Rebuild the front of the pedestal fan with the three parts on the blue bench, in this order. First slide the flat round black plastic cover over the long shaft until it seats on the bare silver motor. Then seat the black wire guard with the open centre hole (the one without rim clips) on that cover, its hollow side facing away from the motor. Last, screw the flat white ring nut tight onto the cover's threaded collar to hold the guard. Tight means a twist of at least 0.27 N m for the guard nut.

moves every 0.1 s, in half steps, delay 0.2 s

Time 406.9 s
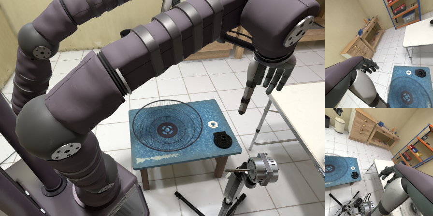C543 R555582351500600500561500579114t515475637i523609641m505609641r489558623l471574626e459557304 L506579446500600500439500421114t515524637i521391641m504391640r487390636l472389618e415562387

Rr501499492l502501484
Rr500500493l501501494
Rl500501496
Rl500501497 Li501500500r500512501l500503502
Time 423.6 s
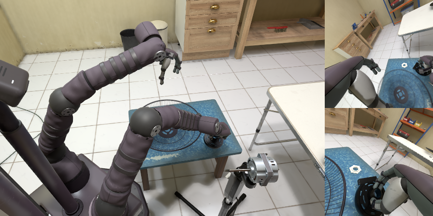C543 R568722432493597523589496546023t515520640i524557640m506559641r490536557l477535552e486619363 L506634446500600500439500421091t515511639i524405641m506405640r491468570l478468563e415617387

R512468463536532513500
R512470463536532513500
R509472464536532513500
R505474466533534514500
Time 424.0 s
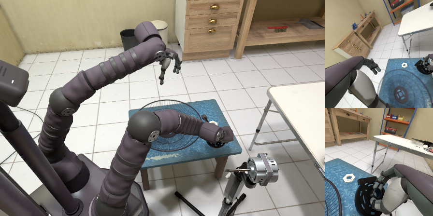C543 R570717427493590543596495527023t515520640i524557640m506559641r490536557l477535552e485617356 L506634446500600500439500421092t515512639i524405640m506405640r491468570l478468563e415617387

R502476469533534514500
R498480471532532516500
R496480475533532519500
R494482478532532520500
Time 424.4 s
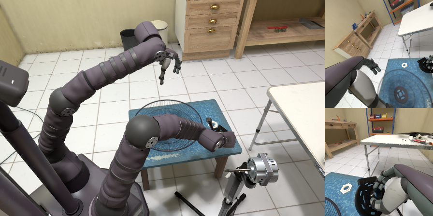C543 R571713423496579561600500508023t515520640i524557640m506559641r490536557l477535552e484615350 L506634446500600500439500421092t515512639i524405640m506405640r491468570l478468563e415617387

R492482482534532521500
R489484482533530523500
R486484485533530523500
R485484487532530525500
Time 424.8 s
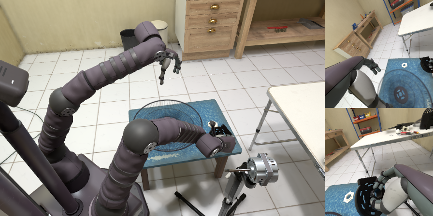C543 R570710420500566575599512490023t515520640i524557640m506559641r490536557l477535552e483613345 L506634446500600500439500421092t515512639i524405640m506405640r491468570l478468563e415617387

R480486491532528525500
R479486493532528525500
R478486494531528527500
R477484496531528527500
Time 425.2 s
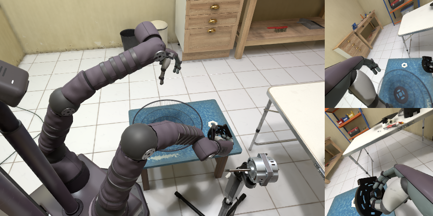C543 R568707418505552586593528478023t515520640i524557640m506559641r490536557l477535552e483613340 L506634446500600500439500421092t515512639i524405640m506405640r491468570l478468563e415617387

R475484500532526529500
R473484503532524529500
R470484504531524531500
R468482505531524531500
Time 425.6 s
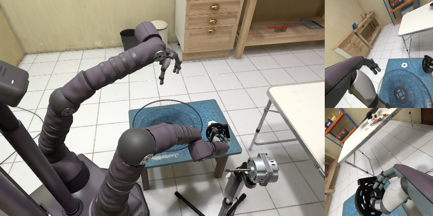C543 R565704418512537592583547471023t515520640i524557640m506559641r490536557l477535552e481612335 L506634446500600500439500421092t515512639i524405640m506405640r491468570l478468563e415617387

R466482508531524531500
R465482510531522531500
R464480512531522531500
R463478513532520532500
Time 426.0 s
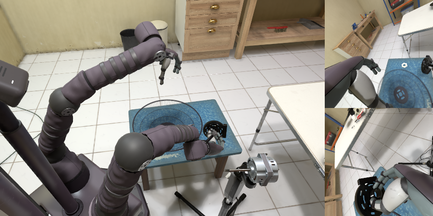C543 R561701419520523595569566470023t515520640i524557640m506559641r490536557l477535552e480611331 L506634446500600500439500421092t515512639i524405640m506405640r491468570l478468563e415617387

R463474513532520532500
R460474514531520534500
R461470512531520534500e521518434
R460466514531520534500e527524428
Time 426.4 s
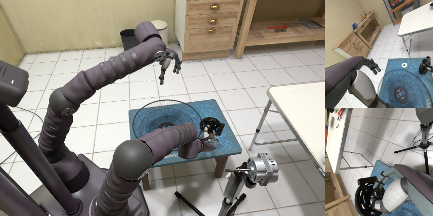C543 R555697421528510595552582476023t515520640i524557640m506559641r490536557l477535552e480612325 L506634446500600500439500421092t515512639i524405640m506405640r491468570l478468563e415617387

R463462513532520532500
R463460509532520532500
R465454505533520530500
R465450501533522530500
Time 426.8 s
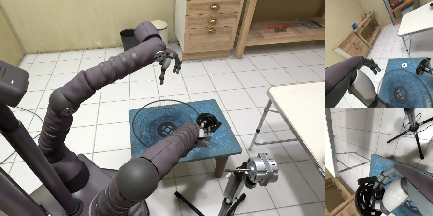C543 R550691423539499592534593486023t515520640i524557640m506559641r490536557l477535552e484615314 L506634446500600500439500421092t515512639i524405640m506405640r491468570l478468563e415617387

R468444496533522528500
R468440491533524528500 L498500499
R471434486533524528500 L505508498497500496500
R471432479534526526500e515542437 L518522496493500492500
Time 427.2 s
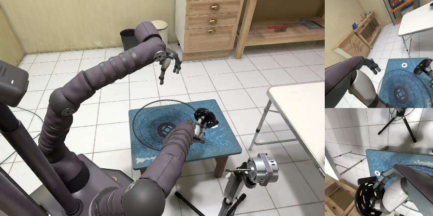C543 R545683423551491586516599501023t515520640i524557640m506559641r490536557l477535552e488620303 L506634446500600500439500421092t515512639i524405640m506405640r491468570l478468563e415617387

R473428471534526526500 L534540492486498485500
R471424461535528524500 L550558485480498479500
R473418450535530524500 L561574473474498474500
R474416437533532523500 L572584458469498469500
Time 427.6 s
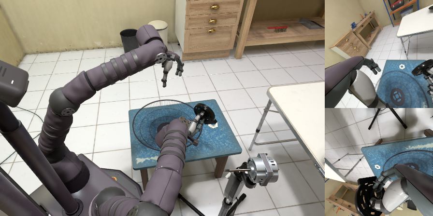C543 R541672419565485575502598518023t515520640i524557640m506559641r490536557l477535552e490627292 L510638445505600495439499420092t515512639i524405640m506405640r491468570l478468563e415617387

R475416422532532520500e491552431 L574586443466498467500
R474418407530534519500e486556428 L573584431464498466500
R476424395528534516500e479560426 L568578419462500465500
R478430384524536514500e471560429 L564574410462500465500
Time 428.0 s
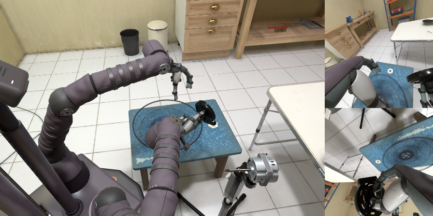C543 R538658408579482559494593536023t515520640i524557640m506559641r490536557l477535552e489634281 L523651438521595478440495420092t515512639i524405640m506405640r491468570l478468563e415617387

R480440376523536513500e464562429 L559568403462502465500
R479450371521534512500e458564433 L554564395463502468500
R478462368518534513500e453566432 L551560393463504468500
R477472365517532514500m500490495e448568437 L548558394463506468500
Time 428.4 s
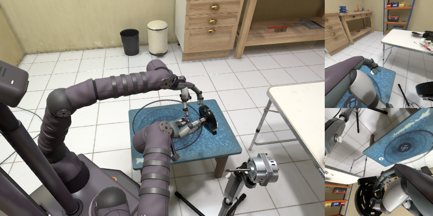C543 R536647388590482540495586550023t515520640i524557640m506559641r490536557l477535552e486645269 L535663422537583459438490422092t515512639i524405640m506405640r491468570l478468563e414617385

R474484366518532517500e445572439 L549562401464508466500
R472494367520530518500e440578443 L551568409467510465500
R471504380518528517500e445574451 L551570425471510465500
R473510397516524516500 L549568441476510468500
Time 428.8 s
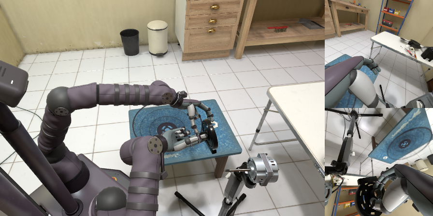C543 R532644365597487521497580560023t515520640i524557640m507559640r490536557l477535552e478656258 L544672404549565442433486427092t515512639i524405640m506405640r491468570l478468563e414616387

R477514411513520514500 L548564451481510473500
R483514428509516512500 L541558459483510477500
R491514447508512511500 L535552462486510480500
R497510461507508508500 L529546466487508481500
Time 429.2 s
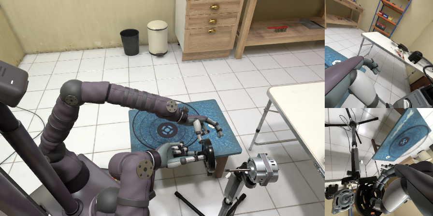C543 R528646347600495508499574567023t515520640i524557640m507559640r490536557l477535552e469668251 L553683393555549432426489433092t515512639i524405640m506405640r491468570l478468563e419619401

R501510466505508507500 L528544467487508481500
R507508472504506505500 L526546466486510480500
R516504484e504514497 L525548464482512479500
R525502493 L524550461481514478500
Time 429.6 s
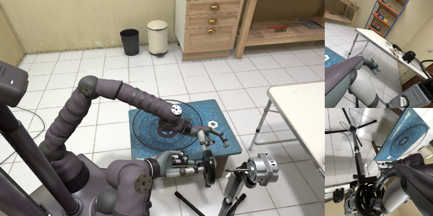C543 R528648339600500503498572570023t515520640i524557640m507559640r490536557l477535552e465674248 L558692387555539426422492438092t515512639i524405640m506405640r491468570l478468563e425630423

R523500499 L523556455477514476500e543696611
R516498500 L520568449475516472500e541720587
R507498499500502500500 L511564451474514474500e533708560
L506542469
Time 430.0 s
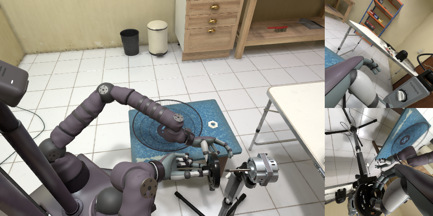C543 R531649338600501502498571570023t515520640i524557640m507559640r490536557l477535552e466676248 L562701379553524419417495445092t515512639i524405640m506405640r491468570l478468563e432656445

L502516485488504489500
hold
R497498501
L498500499500500500500
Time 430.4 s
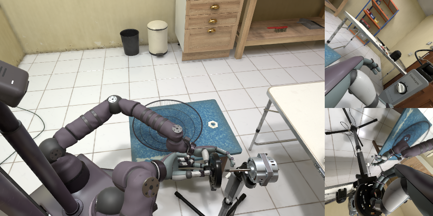C543 R532649338600501501499571570023t515520640i524557640m507559640r490536557l477535552e466675248 L563707374550511414414498450092t515512639i524405640m506405640r491468570l478468563e436681453

L497502496500500500500
L496516486496504495500
L496530475487508490500
L494536474485508489500
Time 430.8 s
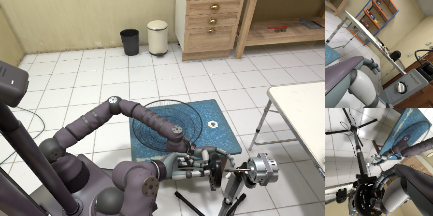C543 R532649338600501501499571570023t515520640i524557640m507559640r490536557l477535552e466675248 L563707373550510414414498450092t515512639i524405640m506405640r491468570l478468563e436683453

L496528479487506490500
L495514488492504493500
hold
hold
